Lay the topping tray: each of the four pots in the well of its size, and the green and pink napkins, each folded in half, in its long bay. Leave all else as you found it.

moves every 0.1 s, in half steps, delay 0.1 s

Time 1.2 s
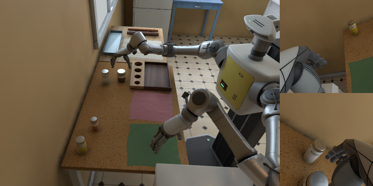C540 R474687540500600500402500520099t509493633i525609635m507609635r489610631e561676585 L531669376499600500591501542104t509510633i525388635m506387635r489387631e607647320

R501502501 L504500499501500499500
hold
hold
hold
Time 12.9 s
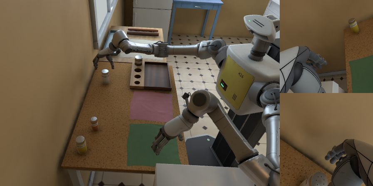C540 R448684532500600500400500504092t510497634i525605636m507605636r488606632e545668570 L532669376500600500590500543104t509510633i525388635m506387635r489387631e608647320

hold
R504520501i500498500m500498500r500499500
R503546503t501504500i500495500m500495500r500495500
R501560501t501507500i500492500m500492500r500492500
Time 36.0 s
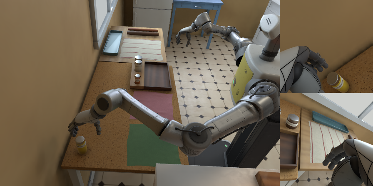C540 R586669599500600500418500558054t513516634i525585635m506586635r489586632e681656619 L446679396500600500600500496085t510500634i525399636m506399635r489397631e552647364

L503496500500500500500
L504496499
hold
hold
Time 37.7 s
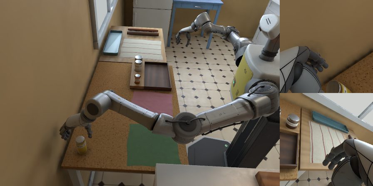C540 R586669599500600500418500558054t513516634i525585635m506586635r489586632e681656619 L435686397500600500600500496085t510500634i525399636m506399635r489397631e546648377

L503558497t501492500i500508500m500509500r500509500
L501558499t502490500i500510500m500510500r500510500
L503552500t502489500i500510500m500511500r500511500
L503540500t502489500i500510500m500511500r500511500
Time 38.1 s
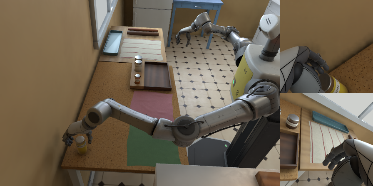C540 R586669599500600500418500558054t513516634i525585635m506586635r489586632e681656619 L435697397501600500600499496069t512492634i525407636m506407635r489406631e547653377

L504524499t502490500i500511500m500511500r500511500
Lt502490500i500511500m500511500r500511500
Lt501491500i500507500m500505500r500505500
Lt501497500i500505500r500505500
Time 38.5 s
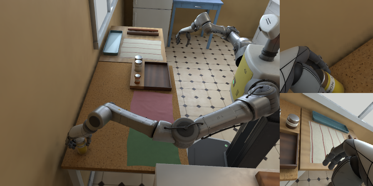C540 R586669599500600500418500558054t513516634i525585635m506586635r489586632e681656619 L435703397500600500600500496040t514478634i525422636m506422636r489422631e547657378

Lt500497499i500503499m500503499r500506500
Lt501485497i499509498m500507498
Lt502473493i499514496m500510497
Lt502471492i499515496m500510497
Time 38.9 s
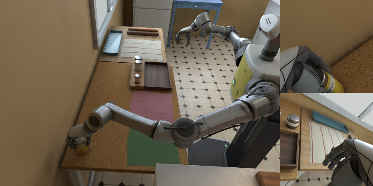C540 R586669599500600500418500558054t513516634i525585635m506586635r489586632e681656619 L435703397500600500600500496037t514477634i525426635m506422635r489428631e547657378

Lt502473493m500512497
Lt501481496i498511498m500510498r500502500
Lt501483496i498510498
Lt501484497i499509498m500509498
Lt501486497i499508498m500508498
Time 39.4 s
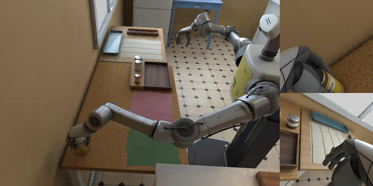C540 R586669599500600500418500558054t513516634i525585635m506586635r489586632e681656619 L435703397500600500600500496036t514476634i525426635m507422636r489430631e547657378

Lt501487497i499507498
Lt501487498m500507498
Lt501488498i499506499
L503494497t501488498
L503472497t501487498
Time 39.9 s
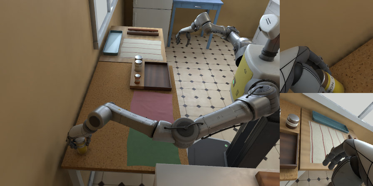C540 R586669599500600500418500558054t513516634i525585635m506586635r489586632e681656619 L435702397500600500600500496037t514477634i525426635m507423636r489430631e547657378

L503446500t501487498
L503416500500502500500t501487497
L506398503500506500500t501487497e490442501
L511398520500508500500t501486497
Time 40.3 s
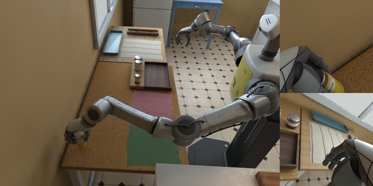C540 R586669599500600500418500558054t513516634i525585635m506586635r489586632e681656619 L435690397500600500600500496037t514477634i525426636m507423636r489430631e547652377

L523414539500508500500t501484497i499508498m499508498
L534450568500508500500t501483496m499508497
L543482587500506500500t501483496
L546498599500506500500t501483496
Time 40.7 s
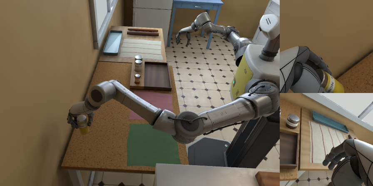C540 R586669599500600500418500558054t513516634i525585635m506586635r489586632e681656619 L440675408500600500599500490036t514477634i525426636m506423636r489430631e547644374

L547498600501506499500t501483497i499509498
L549500602501508499500t501482496
L549500602501508499500t501482496e493510524
L549500602501508499500t501482496e492508528
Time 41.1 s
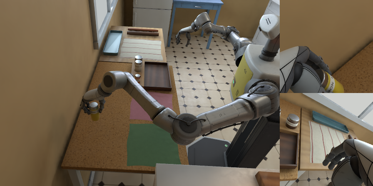C540 R586669599500600500418500558054t513516634i525585635m506586635r489586632e681656619 L450676429499600500599501485036t514477634i525426636m506423636r489430631e547648376

L549498599501506499500t501482496e489506534
L549498599499506499500t501483496
L547496600500508500500t501483496
L547498600501508499500t501483496
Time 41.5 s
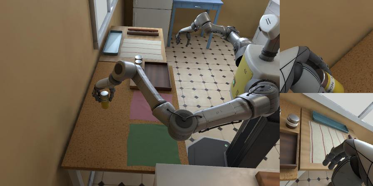C540 R586669599500600500418500558054t513516634i525585635m506586635r489586632e681656619 L460676451500600499598500480036t514477634i525426636m506423636r489430631e545650382

L549498599501506499500t501483496
L547498597500506500500t501483496
L547498597500508500500t501483497e488500564
L547496597501508499500t501483497e490498564
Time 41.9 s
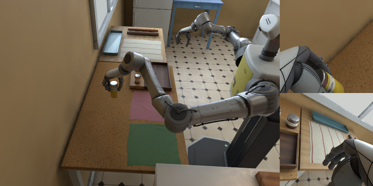C540 R586669599500600500418500558054t513516634i525585635m506586635r489586632e681656619 L470676473500600500597500475036t514477634i525426636m506423636r489430631e542652393

L547496597501508499500t501483496e492498568
L547498597500506500500t501483496i499508498e495498571
L547496597500506500500t500483496e498496574
L547498597500506500500t500484496e500496576
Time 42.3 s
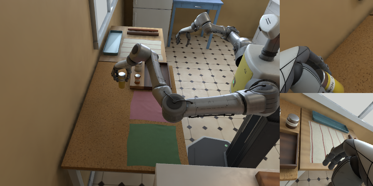C540 R586669599500600500418500558054t513516634i525585635m506586635r489586632e681656619 L480676495500600500596500471036t514477634i525426636m506423636r489430631e541651407

L547496597501508501500t500484496
L549496599501508501500t500483497
L547496597500506500500t500482496i499509498
L547498597500506500500t500482496
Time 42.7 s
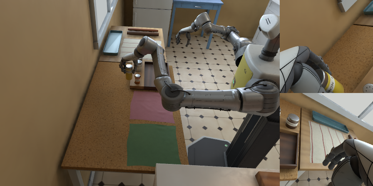C540 R586669599500600500418500558054t513516634i525585635m506586635r489586632e681655619 L490676516500600500594500465036t514477634i525426636m506423636r489430631e541650423

L549498599501508501500t500482496
L549498596501508501500t500482496e522484583
L546504590503506500500t500482496
L534534565503504500500t500483496
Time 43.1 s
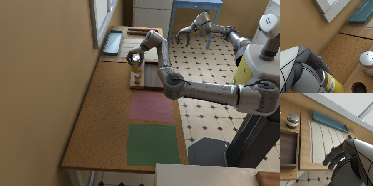C540 R586669599500600500418500558054t513516634i525585635m506586635r489586632e681655619 L500676538500600499592500461036t514477634i525426636m506423636r489430631e545648441

L521566538t500483496i499508498
L509568514t500483496
L503550500t500483496
L501524496t500483496
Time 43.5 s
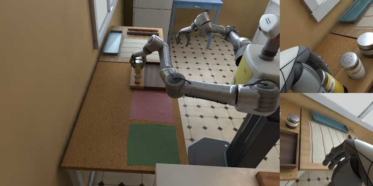C540 R586669599500600500418500558054t513516634i525585635m506586635r489586632e681655619 L504688546501600500591500460036t514477634i525426636m506423636r489430631e549653449

L503506497t500483496
Lt500483496
Lt500483496
Lt500483496
Lt499483496m501508498
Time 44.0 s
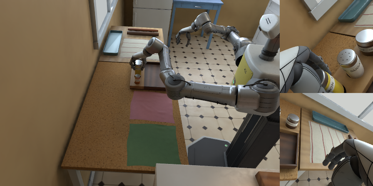C540 R586669599500600500418500558054t513516634i525585635m506586635r489586632e681655619 L504691546500600500591500460036t514477634i525426636m506423636r489430631e550655449

L501496496t499483496
L503496494t499483496
Lt499483496
Lt499483496
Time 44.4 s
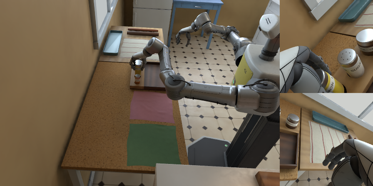C540 R586669599500600500418500558054t513516634i525585635m506586635r489586632e681655619 L504691545500600500591500460036t514477634i525426636m507423636r489430631e550655449

Lt499483496
Lt499484496
L501502499499500501500t499484496
L501510499499500504500t499484497
L501514499497500506500t499483496
L503516497t500482496i499509498
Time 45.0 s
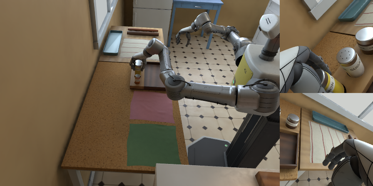C540 R586669599500600500418500558054t513516634i525585635m506586635r489586632e681655619 L504692546498600500591501460036t514477634i525426636m507423636r489430631e550656449

L503516497t500482496
L501518496t500482496
L500520497t500482496e503504500
L501522499t500482496i499508498
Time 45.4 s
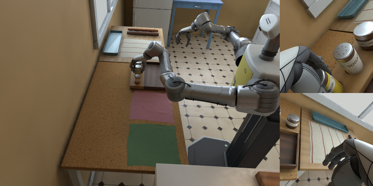C540 R586669599500600500418500558054t513516634i525585635m506586635r489586632e681655619 L504696545498600499591502460036t514477634i525426636m507423636r489430631e550658449

L501516499t500483496
L503506497t500483496
Lt500483496
Lt500483496m499509497
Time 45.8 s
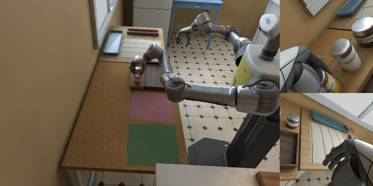C540 R586669599500600500418500558054t513516634i525585635m506586635r489586632e681655619 L504700546498600499591502460036t514477634i525426636m507423636r489430631e551660449

Lt500482496
Lt500482496
Lt500482496
Lt500482496
L501498499t500482496
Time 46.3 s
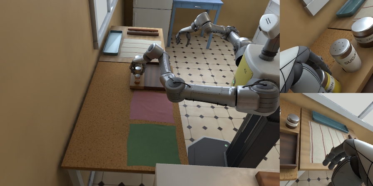C540 R586669599500600500418500558054t513516634i525585635m506586635r489586632e681655619 L504700546498600499591502460036t514477634i525426636m506423636r489430631e551660449

Lt500482496
Lt500482496
Lt500482496
R499498496t500502500i500498500m500498500r500498500 L503498497t500487497i499506498m500507498
R480498489500498500500t501506500i500495500m500495500r500495500 Lt500495499i500502499m500502499
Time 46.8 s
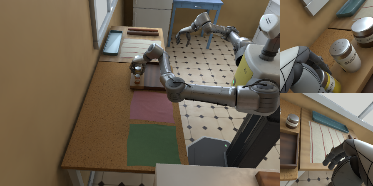C540 R586669599500600500418500558053t513516634i525585635m506586635r489586632e681655619 L504700546498600499591502460036t514477634i525426635m506423636r489430631e551660449

R453498479500496500500r500495500 Lt500501500i500499500m500499500
R426498469500492500500t500501500i499500500m501500500 Lr500499500
R408500462501490501500t500506500i499497500m500498500e410472509 L500494497t500501500i500499500m500499500r500498500
R401500458500490503500t500500501i500499500e387508501 L503474497i500499500
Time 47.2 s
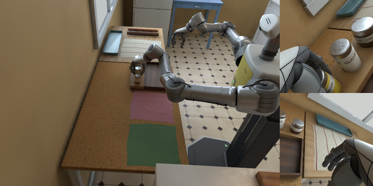C540 R574670595501600500416501554045t514520634i525581635m507582635r489581632e672648621 L504700546498600499591502460040t514479634i525425635m506421636r489430631e551660449

R399500454499490504500t500502500m500499500 L501452493t500503500i500497500m500497500r500496500
R402500445499488504500t500499500m500499500 L501434470t499506500i500492500m500494500r500491500
R406500438500488503500 L500430443500496500500t499508500i500489500m500492500r500488500
R412500427500488503500 L500446415501494499500t499508500i500489500m500492500r500487500
